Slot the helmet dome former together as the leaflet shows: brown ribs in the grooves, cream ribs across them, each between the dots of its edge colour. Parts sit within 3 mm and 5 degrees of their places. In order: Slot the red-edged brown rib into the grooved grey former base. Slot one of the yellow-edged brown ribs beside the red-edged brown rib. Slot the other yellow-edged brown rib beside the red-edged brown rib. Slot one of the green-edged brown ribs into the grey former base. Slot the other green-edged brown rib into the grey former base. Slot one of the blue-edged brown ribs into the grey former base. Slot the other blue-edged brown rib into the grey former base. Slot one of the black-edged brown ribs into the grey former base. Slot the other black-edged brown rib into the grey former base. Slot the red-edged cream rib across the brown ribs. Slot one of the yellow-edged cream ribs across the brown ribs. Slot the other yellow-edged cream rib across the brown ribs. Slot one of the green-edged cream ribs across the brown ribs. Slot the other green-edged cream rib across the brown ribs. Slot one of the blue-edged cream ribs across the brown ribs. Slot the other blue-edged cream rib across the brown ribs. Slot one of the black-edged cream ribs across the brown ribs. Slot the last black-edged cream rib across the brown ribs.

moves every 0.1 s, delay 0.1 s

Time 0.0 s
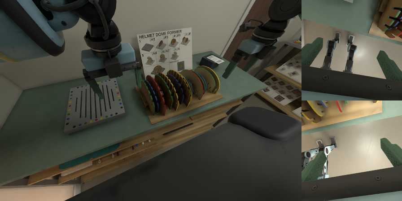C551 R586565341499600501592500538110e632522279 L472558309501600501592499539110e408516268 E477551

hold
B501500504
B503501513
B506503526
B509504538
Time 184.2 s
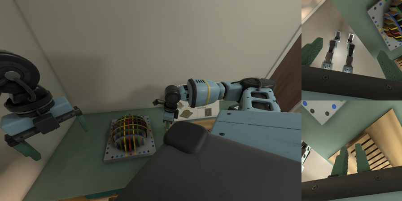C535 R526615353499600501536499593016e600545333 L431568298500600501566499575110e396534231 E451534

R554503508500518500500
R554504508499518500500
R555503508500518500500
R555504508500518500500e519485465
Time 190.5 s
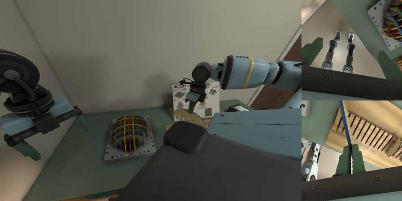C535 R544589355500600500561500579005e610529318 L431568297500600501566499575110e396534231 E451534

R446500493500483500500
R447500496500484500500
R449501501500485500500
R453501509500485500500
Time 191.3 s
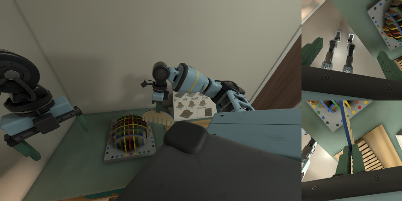C535 R501589360499600499518501598005e571560350 L431568298500600501566499575110e396534231 E451534

R453501529501484500500e454494514
R454500530501484501500e455489511
R454500530501486501500e454491508
R454500530501489501500
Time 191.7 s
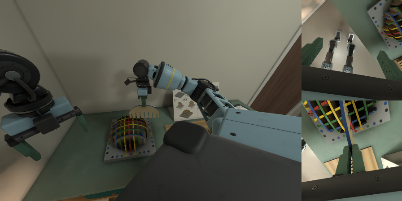C535 R481589372500600499494501600005e551557355 L431568297500600501566499575110e396534231 E451534

R455501529501492500500
R460502526501496500500
R466505523501498501500
R477511517
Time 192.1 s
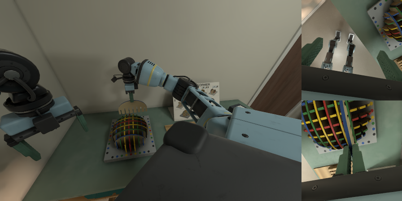C535 R462590384500600499484501599005e530556355 L431568297500600501566499575110e397534231 E451534

R486516511
R494516506
R499511503
R500505501
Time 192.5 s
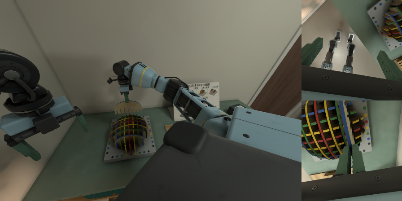C535 R457595387500600500484500599005e526557354 L431568297500600501566499575110e396534231 E451534

hold
hold
hold
R501504500
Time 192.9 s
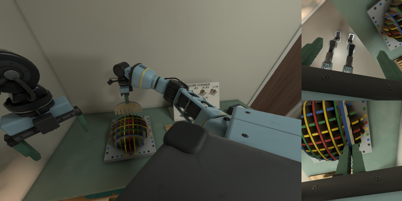C535 R457596388499600500484500599005e526557354 L431568297500600501566499575110e396534231 E451534

R501507501
R501508501
R500508500
R500513500
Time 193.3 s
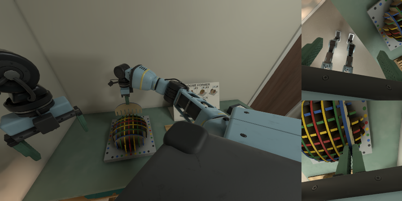C535 R458599388499600500484500599005e526559354 L431568297500600501566499575110e396534231 E451534

R500518500501500500500
R500523500
R500526500e502508499
R500528500
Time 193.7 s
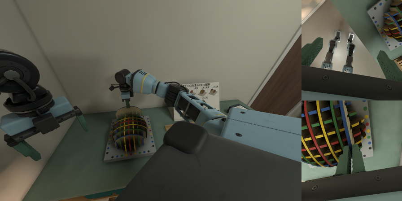C535 R458609388499600501484499599005e527563353 L431568297500600501566499575110e396534231 E451534

R501527500
R501521499
R500514500
R500509500
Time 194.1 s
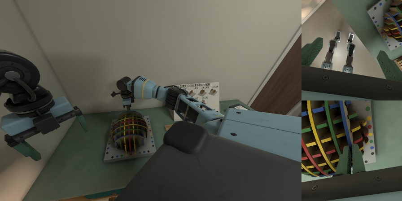C535 R458618388499600501484499599005e527567353 L431568297500600501566499575110e396534231 E451534

R500506500
R500503500
R500502500
hold
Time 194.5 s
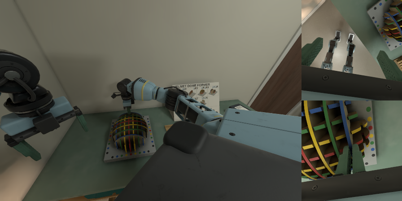C535 R458620388499600501484499599005e527568353 L431568297500600501566499575110e396534231 E451534

hold
R500500500
hold
R500500500500500500510
R500500500500500500508
hold
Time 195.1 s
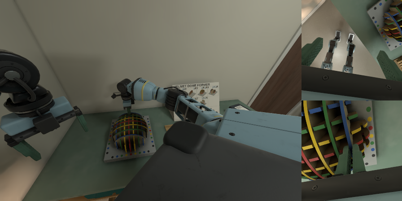C535 R458620388499600501484499599013e527568353 L431568297500600501566499575110e396534231 E451534

hold
R500499500500500500503
R500495500
R501490500
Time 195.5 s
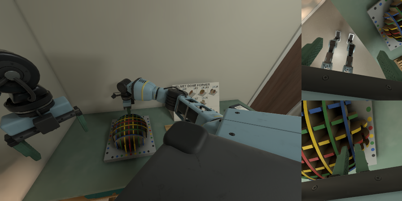C535 R458620388499600501484499599013e527567353 L431568297500600501566499575110e396534231 E451534

R505482499
R510479498
R521483497500501500500
R531491495499502500500
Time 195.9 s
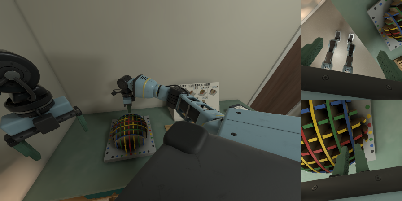C535 R462612387499600501485499599016e533565354 L431568297500600501566499575110e397534231 E451534

R542499493499505499500
R550504492500508500500e551498501
R554506491500513500500e557495497
R555506491499517500500
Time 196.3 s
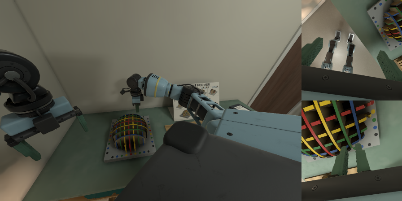C535 R479612384499600501494499600016e554564354 L431568297500600501566499575110e396534231 E451534

R554507491499518500500
R554507491499519500500
R554506491499519500500
R554506491499520500500
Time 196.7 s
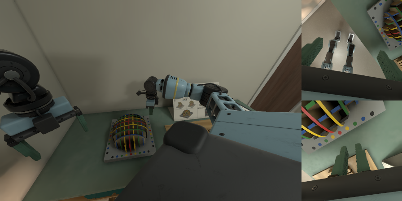C535 R503615380499600501521499598016e577559348 L431568297500600501566499575110e396534231 E451534

R554506492500520500500
R553506492500519500500
R553506491499519500500
R554506491499519499500
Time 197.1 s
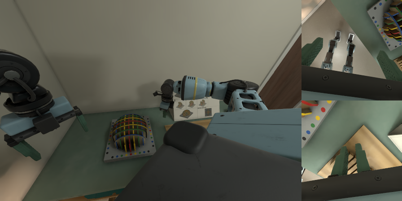C535 R529618376499600501551500586016e595549338 L431568297500600501566499575110e396534231 E451534

R554505492500519500500
R553506492500519500500e526475471
R554506491500519500500e522477471
R553506491500519500500e520478471
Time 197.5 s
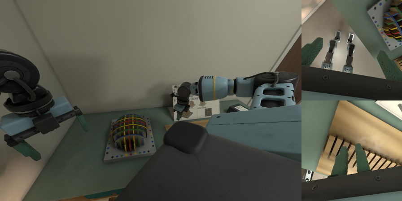C535 R549621373500600501571500570016e606537325 L431568297500600501566499575110e396534231 E451534

R554505491500520500500e517480472
R554506492500520500500
R554506492499519500500
R554506492499519500500
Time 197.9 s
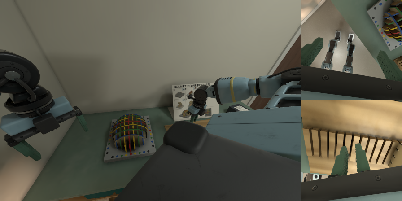C535 R572624370500600501588500547016e612529314 L431569298500600501566499575110e396534231 E451534

R554506491500518500500
R553506491500517499500
R549505492500513499500e507498482
R544506493500508500500
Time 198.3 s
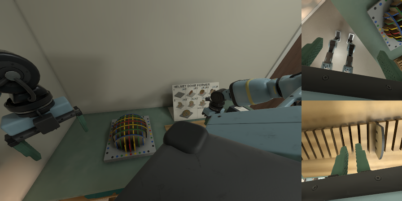C535 R595626366500600500597500522016e616526305 L431568298500600501566499575110e396534231 E451534

R534508495500504500500
R526508496
R514509497
R506508499
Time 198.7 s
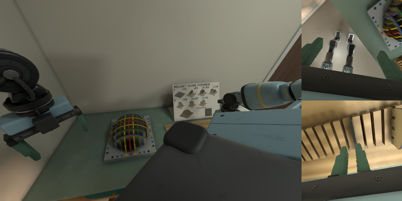C535 R609629363500600500599500517016e617527302 L431568297500600501566499575110e396534231 E451534

R501505500
hold
R500500500
hold
hold
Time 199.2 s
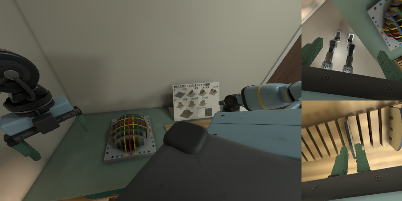C535 R609631363500600500599500517016e617528303 L431568297500600501566499575110e396534231 E451534

R499502500
R499505500
R499509500
R499511501
R499509500
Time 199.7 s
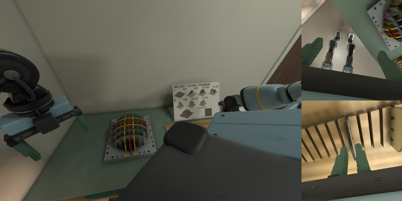C535 R609633363500600500599500517016e617529305 L431568297500600501566499575110e397534231 E451534

R500506500
hold
R500501500
R500500500500500500484
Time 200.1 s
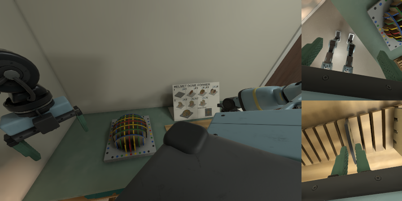C535 R609636364500600500599500517016e617530306 L431568297500600501566499575110e396534231 E451534

hold
R500500500
hold
R500499500
R500495500
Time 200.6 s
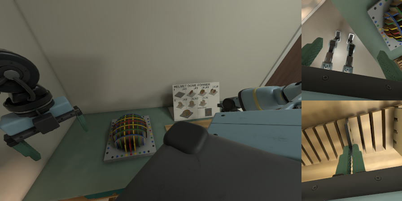C535 R609636364500600500599500517005e617530306 L431568297500600501566499575110e397534231 E451534

R500489500
R500478500
R500468500
R500457500
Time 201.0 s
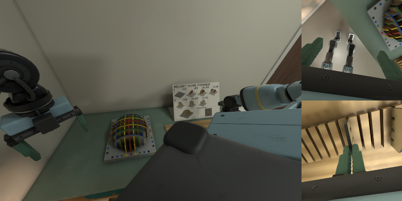C535 R609629364500600500599500517005e617526302 L431568297500600501566499575110e396534231 E451534

R500450500
R500449500
R498453500e501487483
R494460499
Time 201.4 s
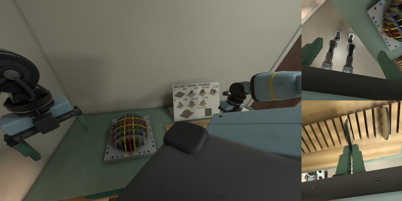C535 R609606364500600500599500517005e617518294 L431568297500600501566499575110e397534231 E451534

R489468498
R480479496500499501500
R471487495500497501500
R461494493500493500500
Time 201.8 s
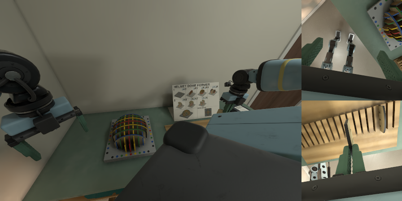C535 R600596362500600500598500519005e616514291 L431568298500600501566499575110e396534231 E451534

R454498492500489500500
R450500491500484500500
R450500491500482501500
R450500490499481501500
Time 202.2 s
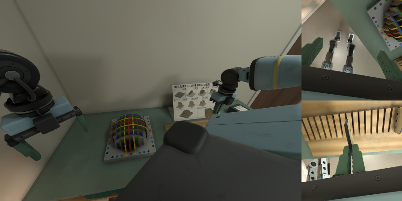C535 R580595358500600501592500540005e614513294 L431568297500600501566499575110e396534231 E451534

R450500490499480501500
R451501491500480500500
R451501491500481500500
R450500491500481500500
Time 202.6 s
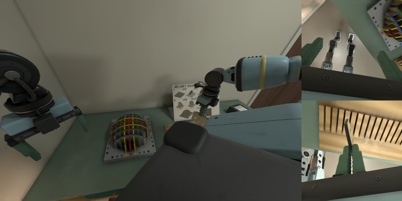C535 R561595355500600500579500562005e612515304 L431568297500600501566499575110e396534231 E451534

R450500490500481501500e491518533
R451500490500481501500
R451500491500480501500
R451501491500480500500
